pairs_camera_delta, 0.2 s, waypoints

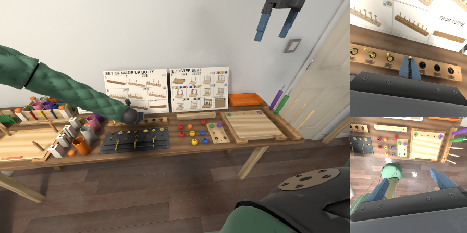R 331 -280 460, 0 75 66, 92 -27 30, 110. L -239 10 847, -7 7 100, 99 -7 8, 5. Base. Camera 619, 0 -75 -66

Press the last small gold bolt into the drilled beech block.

R: position x=+0 y=+0 z=+0 | L: position x=+0 y=+3 z=+3 grip=-5
